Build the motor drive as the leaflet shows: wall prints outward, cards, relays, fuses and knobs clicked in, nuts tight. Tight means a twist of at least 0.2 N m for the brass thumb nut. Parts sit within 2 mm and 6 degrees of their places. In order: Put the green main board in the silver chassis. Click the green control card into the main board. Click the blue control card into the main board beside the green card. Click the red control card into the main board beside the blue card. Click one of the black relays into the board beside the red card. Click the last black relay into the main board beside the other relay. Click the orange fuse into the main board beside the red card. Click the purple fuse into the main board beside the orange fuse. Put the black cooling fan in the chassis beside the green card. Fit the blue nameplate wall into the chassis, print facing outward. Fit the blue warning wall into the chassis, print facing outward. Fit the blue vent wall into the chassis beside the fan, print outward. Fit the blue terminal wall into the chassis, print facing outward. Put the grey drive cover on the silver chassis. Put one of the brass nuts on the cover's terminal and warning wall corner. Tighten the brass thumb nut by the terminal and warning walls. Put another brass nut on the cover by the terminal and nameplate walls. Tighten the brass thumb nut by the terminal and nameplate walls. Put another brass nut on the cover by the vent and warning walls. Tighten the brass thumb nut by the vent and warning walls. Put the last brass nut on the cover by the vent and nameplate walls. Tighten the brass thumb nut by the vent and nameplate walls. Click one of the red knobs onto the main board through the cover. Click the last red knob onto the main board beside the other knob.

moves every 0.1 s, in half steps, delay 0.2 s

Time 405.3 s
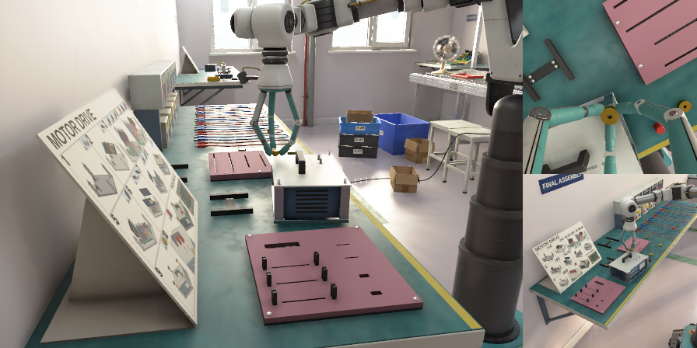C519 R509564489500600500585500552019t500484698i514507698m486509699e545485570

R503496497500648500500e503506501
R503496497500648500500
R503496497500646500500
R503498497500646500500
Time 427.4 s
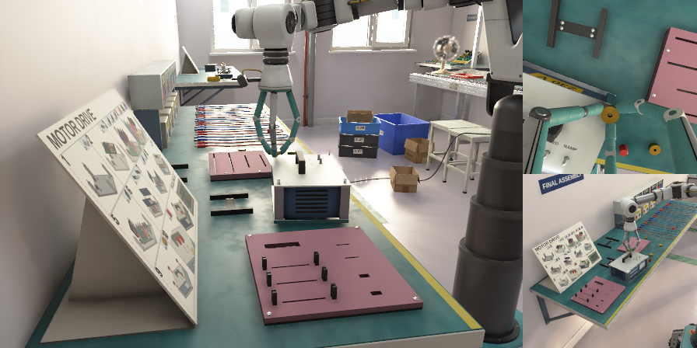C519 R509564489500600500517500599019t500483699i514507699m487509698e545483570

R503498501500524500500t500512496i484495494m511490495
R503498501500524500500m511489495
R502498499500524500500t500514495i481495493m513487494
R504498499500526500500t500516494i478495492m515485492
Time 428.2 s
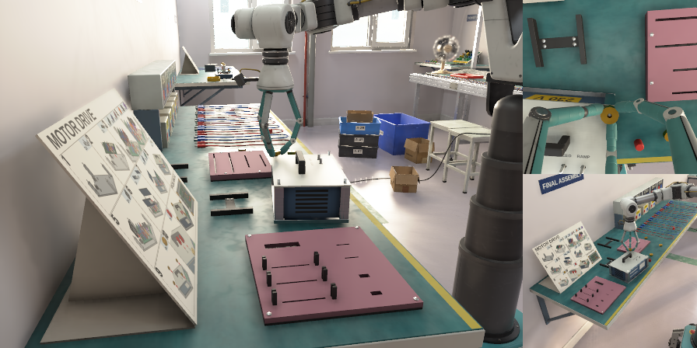C519 R509564489500600500545500590019t500484698i515505698m488510698e545483570

R504496499500524500500
R504496499500524500500
R504496499500524500500i474497491m516481491
R504496499500520500500
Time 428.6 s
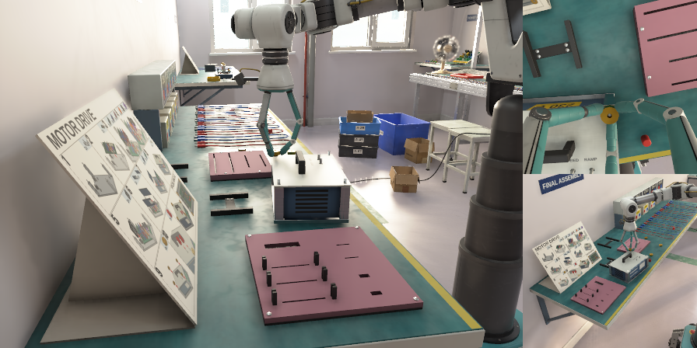C519 R509564489500600500557500582019t500484698i515505698m488510698e545484570

R504496499500514500500i473498491m516480491
R504496499500510500500
R504498499500510500500i473499491m516479491
R504498499500510500500
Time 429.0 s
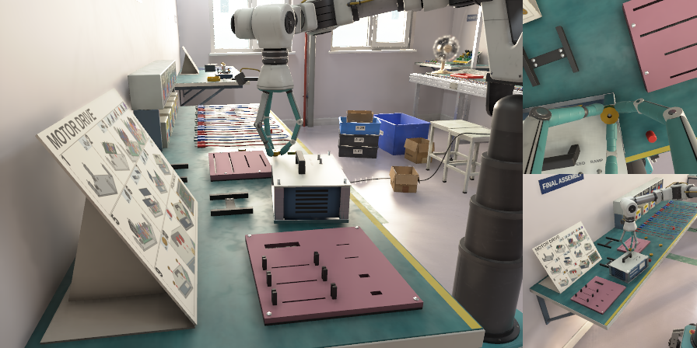C519 R509564489500600500565500576019t500484698i514506698m488510698e545484570

R504496499500510500500
R504496499500508500500i472500491m515478491
R504496499501508502500
R504498499501508502500
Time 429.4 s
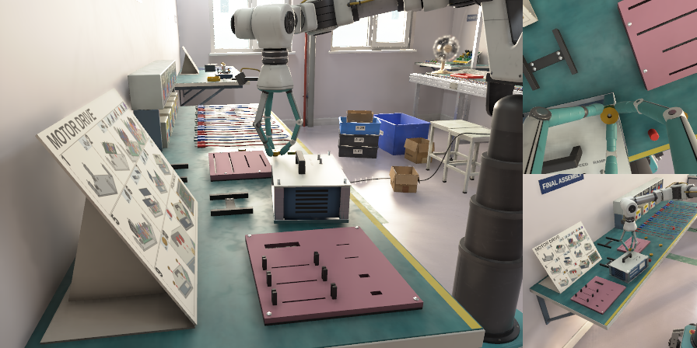C519 R509564489500600500569500572019t500484698i514506698m488510698e545484570

R504496499500510500500t501517494i472501490m515477490
R504496499500510500500
R504496499500510500500
R506496498500510500500
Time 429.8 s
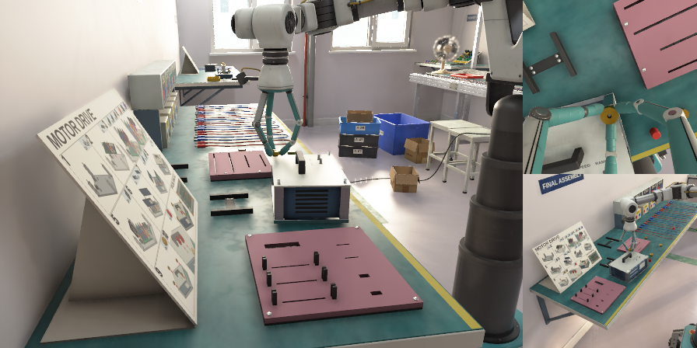C519 R509564489500600500572500569019t500484698i514506698m487509698e545484570

R506496498500510500500
R506498498500510500500
R504496499500498500500t501516495i473501491m516476490
hold
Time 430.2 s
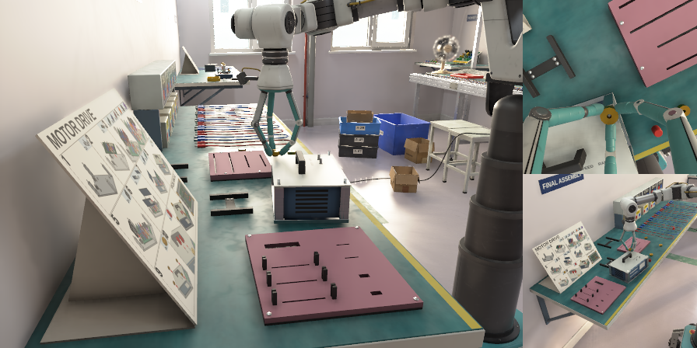C519 R509564489500600500576500565019t500484698i513507698m486509698e545484570

hold
hold
hold
R504498499501490502500t501513496i483496494m514486493
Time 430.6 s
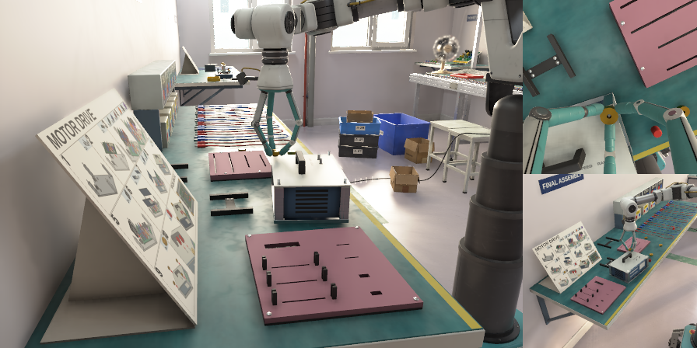C519 R509564489500600500574500567019t500484698i513507698m486508698e545484570

R504496499501478502500t500504499i493500498m504494498
R504496499500470500500t500499500i500501500m499500500
R504496499500468500500t500499500i501501500m499501500
R504496499500472500500t500499500i501501500m499501500
R504496499500478500500t500498500i502501500m498501500
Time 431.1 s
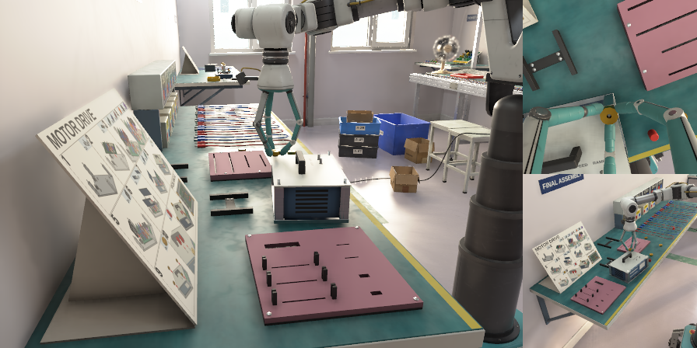C519 R509564489499600500567500574021t500483699i514507698m485509698e545484570

Rt500495500i505503500m496503500
Rt500494500i505504500
Ri505504501m496502501
hold
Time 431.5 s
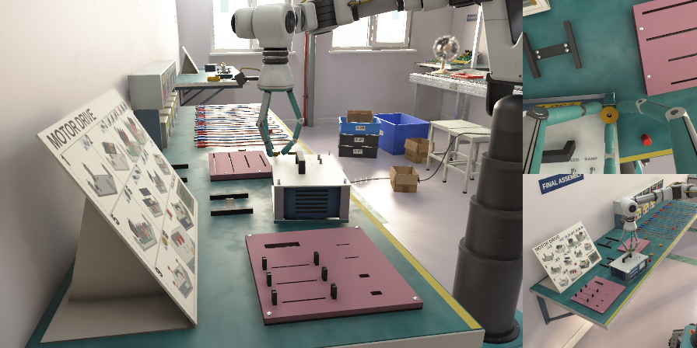C519 R509564489500600500556500583027t500479699i517509699m482510698e545484570

hold
R501480497
R502464499
R503450509501498502500
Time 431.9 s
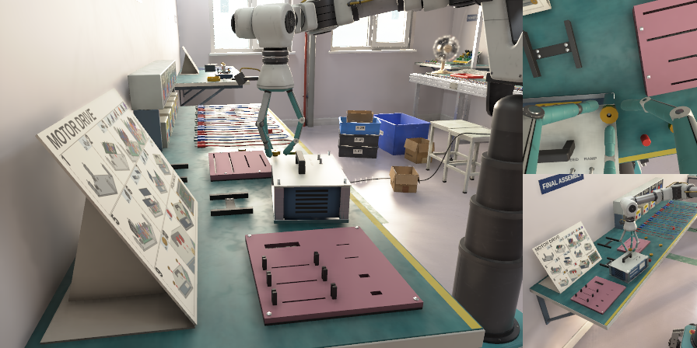C519 R509564489500600500555500583037t500475699i521512699m478512699e545484570

R508454523503496501500
R510466539502494499500
R514482548500492500500
R514494557500492500500
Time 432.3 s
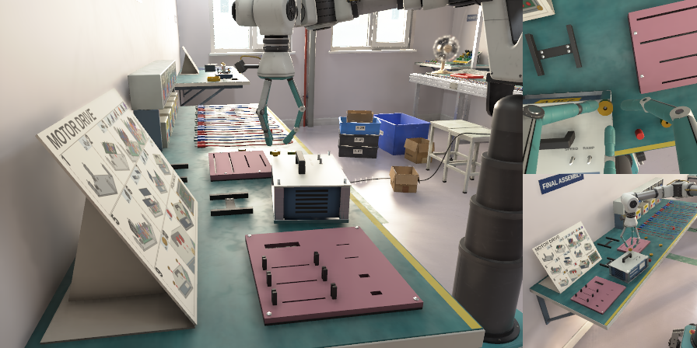C519 R509557492499600500554500584037t500475699i521512699m478512699e545481572

R516502560500492500500
R519508568500490500500
R519514580500488500500
R525518602502486499500
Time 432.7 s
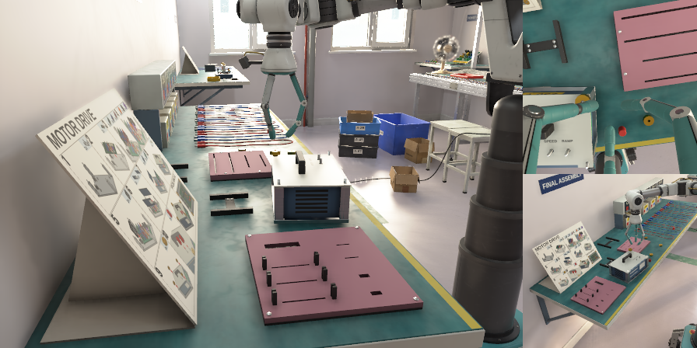C519 R511556502499600500550500586037t500475699i521512699m478512699e548480581

R528522622502484499500
R531526636502482499500
R532526639500480500500
R530524634500480500500
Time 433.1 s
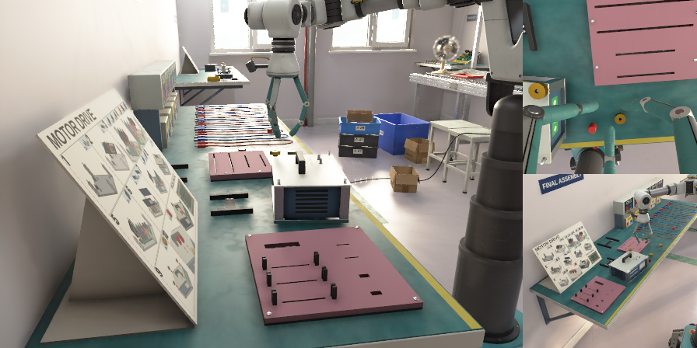C519 R515560520499600500543500590037t500475699i521512699m478512699e556480595

R529522619500482500500
R525518602502486499500
R521518586502488499500
R517520575502490499500
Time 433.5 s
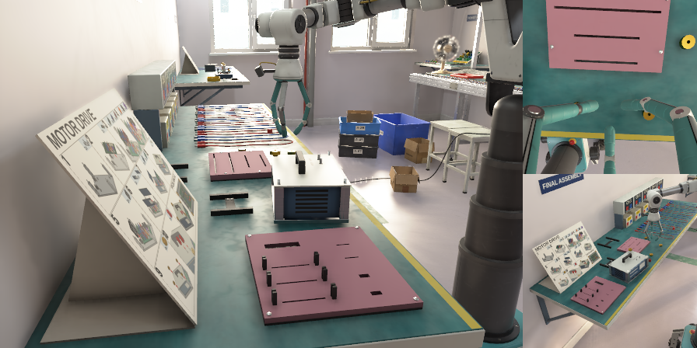C519 R520564543499600500532500595037t500475699i521512699m478512699e571478612

R517524570502490499500
R515532565500490500500
R515542558500492500500
R510544539
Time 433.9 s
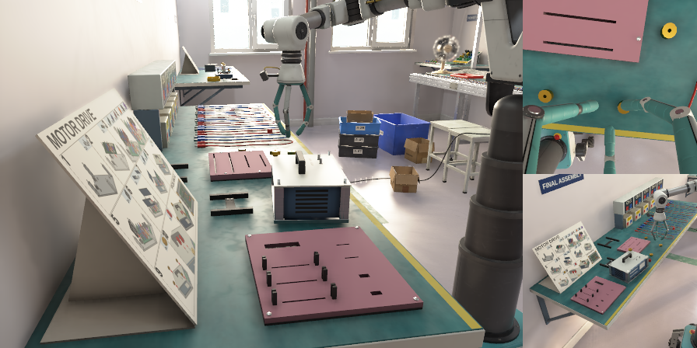C519 R522568556499600501526500597037t500475699i521512699m478512699e580476620

R506540521
R503526508
hold
R504502499
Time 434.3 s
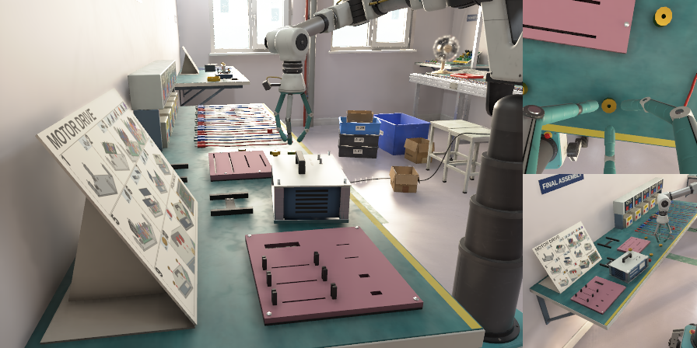C519 R524576563500600500523500597037t500475699i521512699m478512699e584476623

hold
hold
R503514497500498500500
R504528494
R505540496e491508493
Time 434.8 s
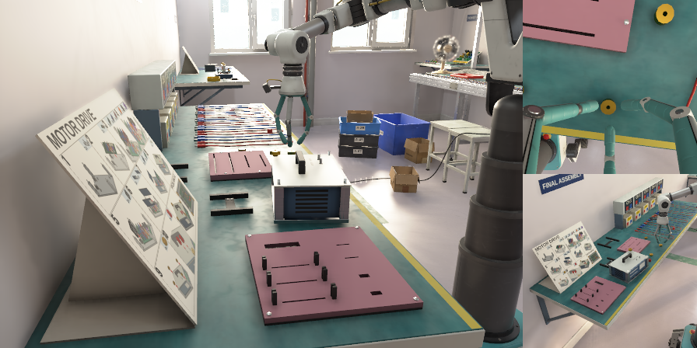C519 R524577563500600500523500597037t500475699i521512699m478512699e584477623

R503538497e491508493
R502526499e494504496
hold
hold
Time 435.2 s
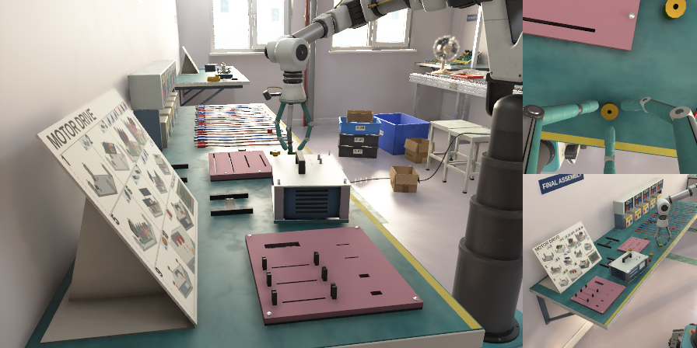C519 R524583563500600500522500598037t500475699i521512699m478512699e583478621

hold
Rt500502500i498499500m502499500
Rt500507500i496498500m504498500
Rt500509500m504498500
Rt500504500i496498500m504498500
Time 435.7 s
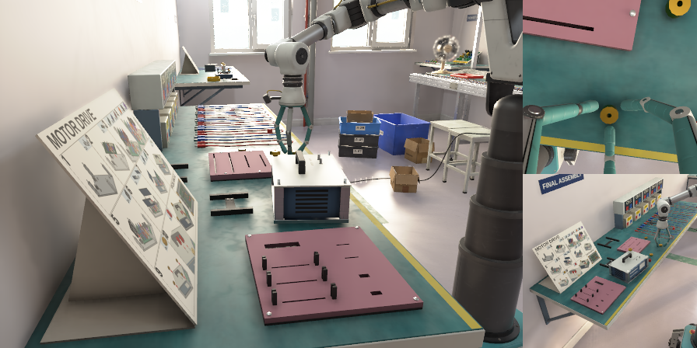C519 R524585563500600500522500598035t500476699i521512699m479512699e582478621

Rt500503500i496498500m504498500
Ri497498499m503498499
Rt500508498i491494497m510495497
Rt500514495i483490493m517490493
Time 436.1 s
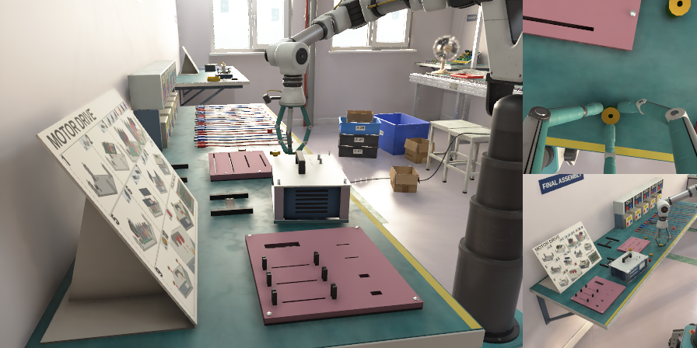C519 R524585563500600500522500598024t500482699i516509699m484509699e582478621

Rt500517494i479488491m521488491
Ri478488491
hold
hold
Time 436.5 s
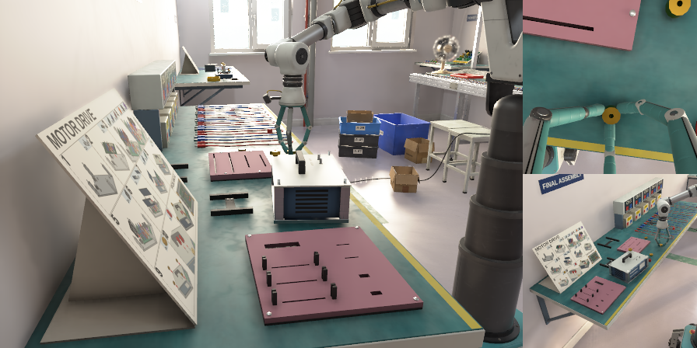C519 R524585563500600500522500598019t500486698i515509699m486508698e582478621

R503480497i479487491m520490492
R502464495500498500500
R505450485500486500500
R507448474500472500500
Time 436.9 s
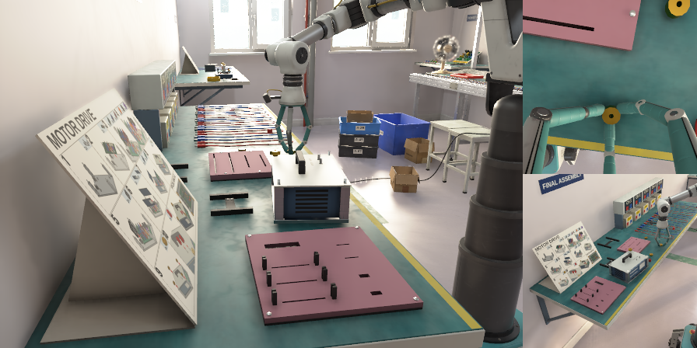C519 R524584563500600500522500598019t500486698i515509699m486508698e582478621

R509452460500458500500
R510462452500448500500
R512472446502442499500
R512478445502438499500
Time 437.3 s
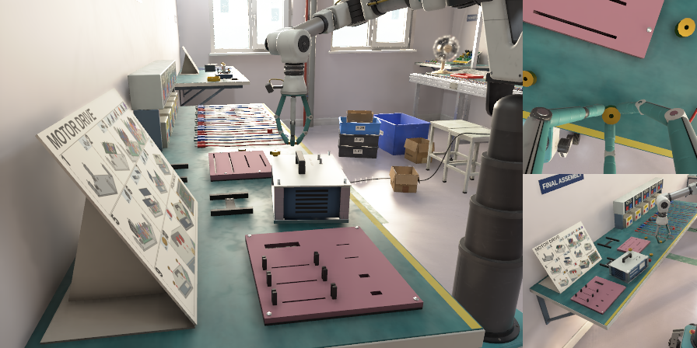C519 R525576558500600500505500600019t500486698i515509699m486508698e583477622

R514476433500426500500
R514474422499414498500m521491492
R519472406499396498500e455504463
R521470394500382500500e447502454
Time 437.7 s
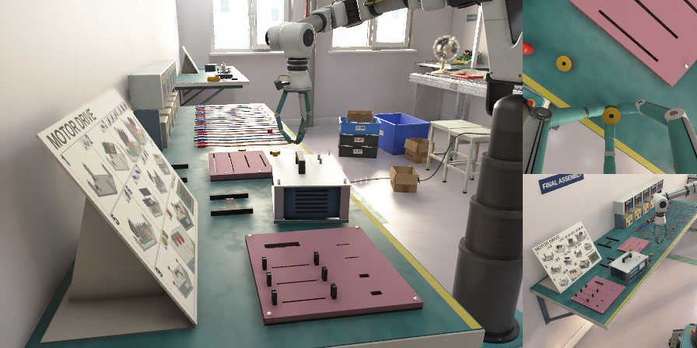C519 R527572548500600500465500594019t500486698i515509699m486508698e578477618

R521466388500374500500
R522464385500372500500
R522466385500370500500
R522466385500370500500
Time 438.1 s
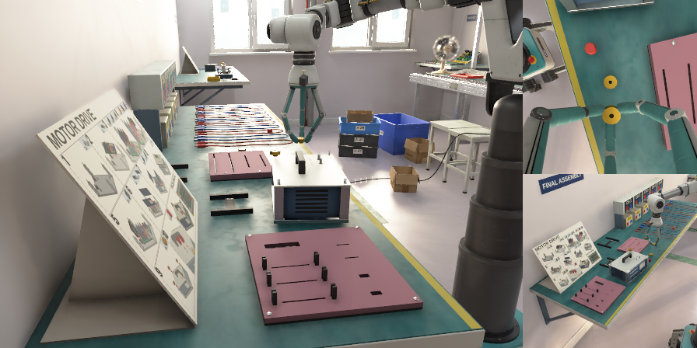C519 R530567530500600500413500549019t500486698i515509699m487509698e569478610

R522466387500372500500e442498423
R523466389500374500500e445494420
R520468399500384500500e452490426
R518472410499398498500t500514495i477488490m520490492
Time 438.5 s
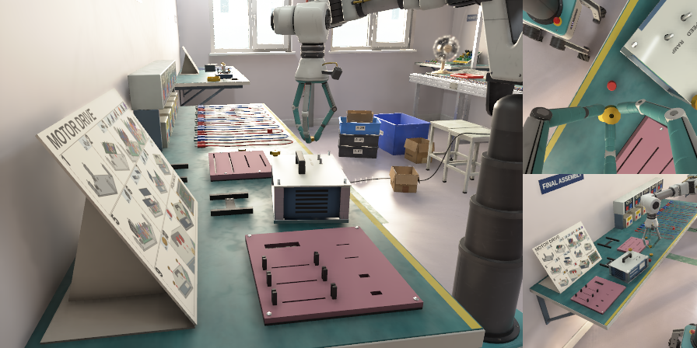C519 R533561511500600500403500474019t500486698i515509699m487509698e558479597

R515478431499420498500
R512484446498438501500
R510490458498452501500
R508496463498460501500
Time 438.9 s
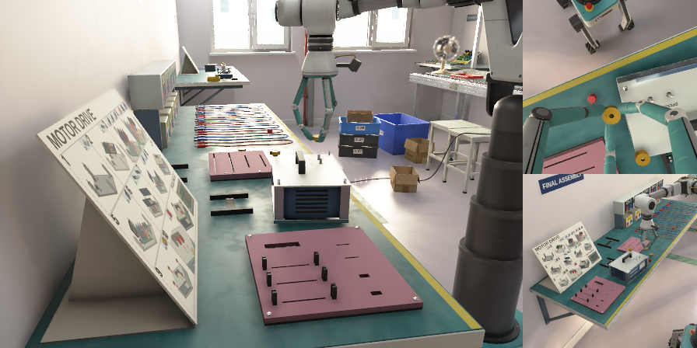C519 R535557496501600500434501425019t500486698i515509699m486508698e550478584

R506506470500468500500
R505516479500476500500
R506514487
hold
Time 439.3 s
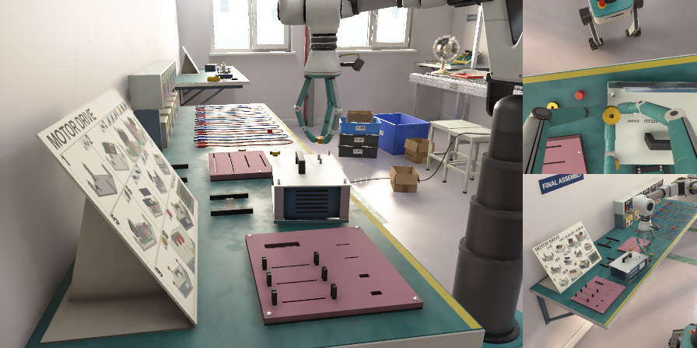C519 R536557490501600500453500412019t500486698i515509699m486508698e547478578

hold
R502498499
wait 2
Rm521491492
R508498499
R520498501501500502500
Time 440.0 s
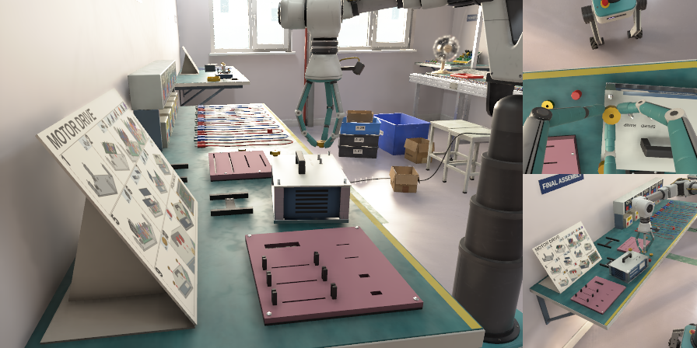C519 R537559489501600500456500410019t500486698i515509699m486508698e547479577

R529500502
R530502502
R523504500
R513506500
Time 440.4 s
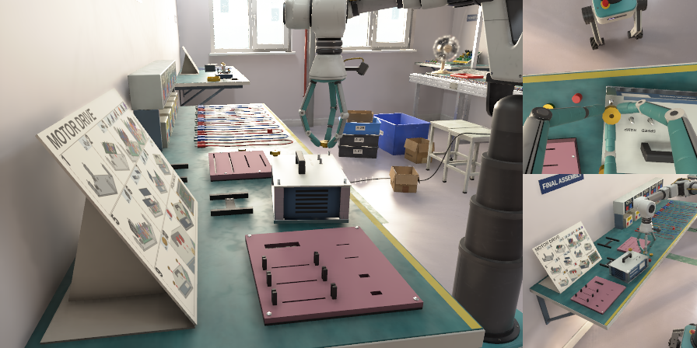C519 R539559489500600500456500410019t500486698i515509699m486509698e547479577

R506508498
R502510499
R502510499
R502510499
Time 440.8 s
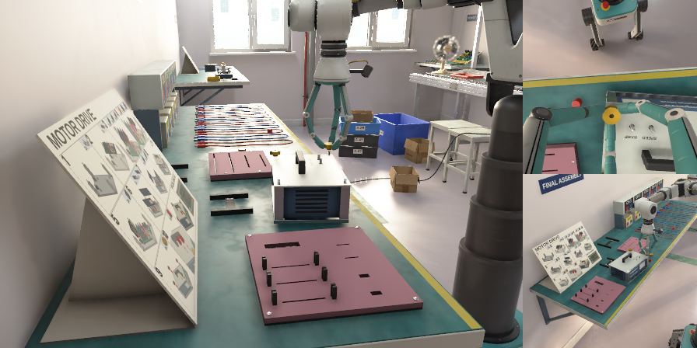C519 R541561490500600500456500410019t500486698i515509699m486509698e547480578

R504508499
hold
Ri478488491m521491492
hold
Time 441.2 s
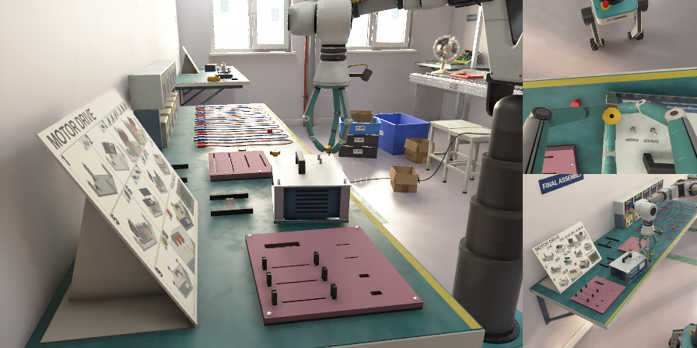C519 R541563490500600500456500410019t500486698i515509699m486509698e547481578

hold
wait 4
R502500499501510502500i475487489m522490491
R502502499501528502500
R504502499500568500500
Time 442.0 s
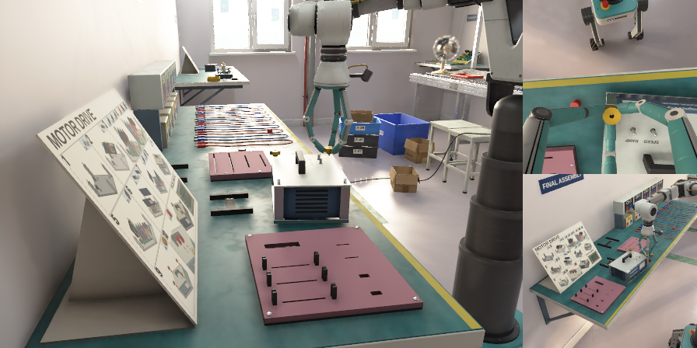C519 R541563490500600500456500410019t500486698i515509699m487509698e547481577

R506500498500606500500
R506500498500632500500
R506500498500642500500e503510503
R506500498500646500500
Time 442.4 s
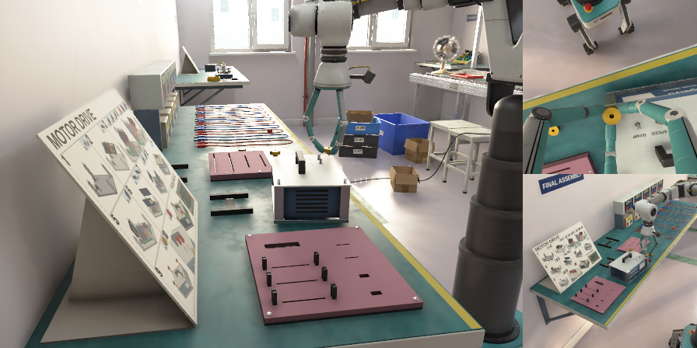C519 R541563490500600500429500429019t500486698i515509699m487509698e547482577

R503500497500648500500
R503500497500648500500t501514495i475488489
R503500497500646500500
R501500497500646500500
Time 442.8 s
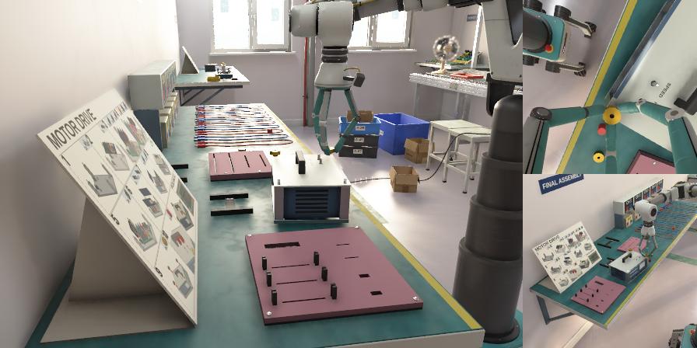C519 R542564489500600500400500508019t500486698i515509699m487510698e548484577

R501500497500646500500
R501500497501646502500t501514496i474489490
R499500498501646502500
R499500498501646502500
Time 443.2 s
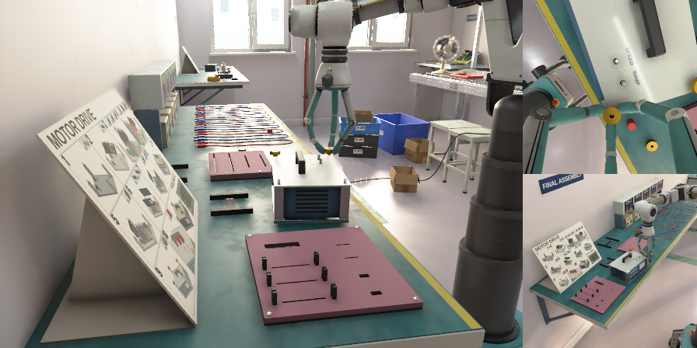C519 R542564489500600500442500581019t500486698i515509698m487509698e548487577

R500500500498648501500e507514506
R500500500498648501500
R500500500500646500500t501514495i473489489m521489492
R501500502500646500500
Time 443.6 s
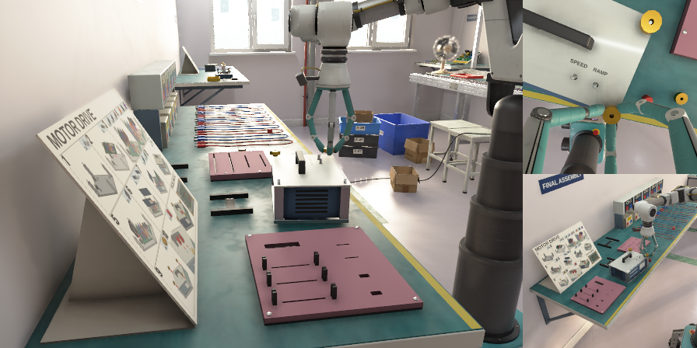C519 R541564488500600500525500597019t500486698i515509698m487509698e549491576

R501500502500646500500
R501500502500646500500
R501500502500646500500
R503500501501646502500
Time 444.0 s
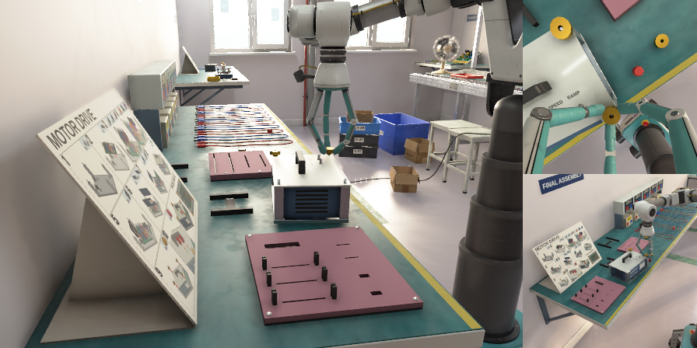C519 R541564489500600500590500543019t500486698i514509698m486508698e550494577

R503500503501646502500
R505500502500646500500
R505500502500648500500t501514495i475487489m523491491
R504500500500648500500
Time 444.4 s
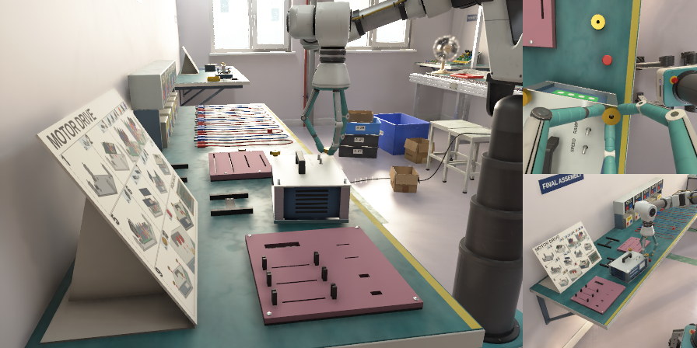C519 R541564489500600500591500458019t500486698i514510698m486508699e552498577

R504500500500638500500e510520503
R504500500501598502500t501513496i476487490m524491491
hold
R502500499500518500500
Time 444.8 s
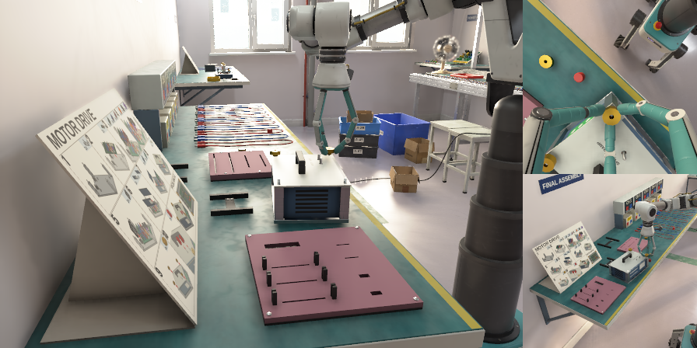C519 R541564490500600500527500404019t500486698i514510698m486509699e553503576

hold
R502500499500500500500
Rt501510497i482490493m517492494
R502498499500496500500t500503499i494497498m506497498
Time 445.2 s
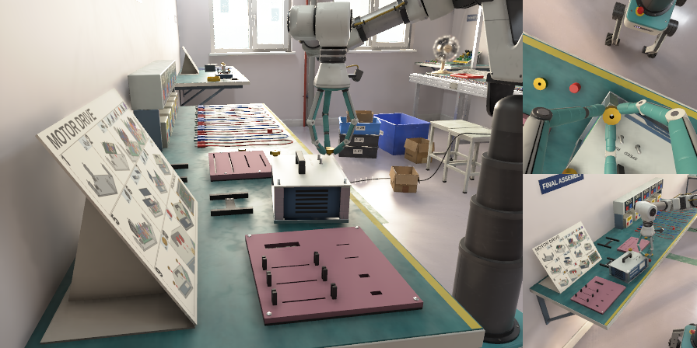C519 R541564490500600500504500400019t500486698i514510698m486509699e554503576

R502498499500486500500t500499500i500501500m499500500
R502498499500444500500t500499500i501501500m499501500
R501498497502400499500t500498500i501501500m499501500
R501498497502366499500t500498500i502500500m499502500
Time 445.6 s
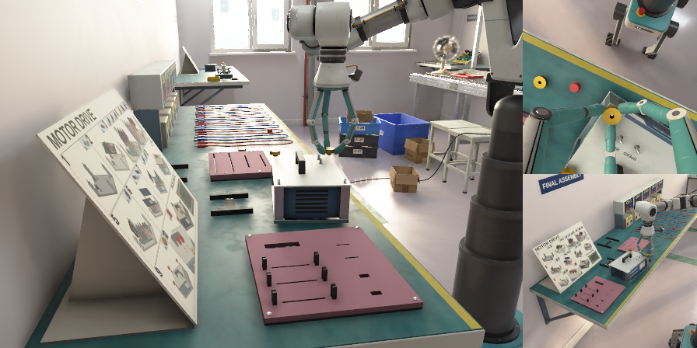C519 R541564490500600500509500400022t500485698i516511699m485510699e554503576

R500496496500354500500t500496500i503501500m499503500
R502498495500352500500
R502496495500352500500t500497500i501500500m498501500
R502498495500352500500t500497501i501499500m498500500
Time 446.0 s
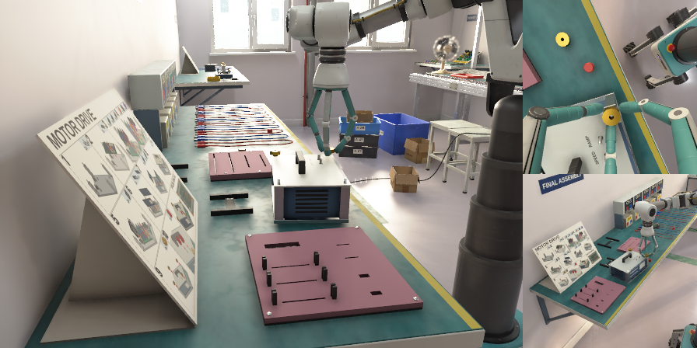C519 R541564489500600500576500435028t500482698i518512699m483512699e552500577

R502498495500350500500t500497501
R505498496500350500500t500497501i501500501m498500500
R505496496500350500500
R506498498500352500500e493470505
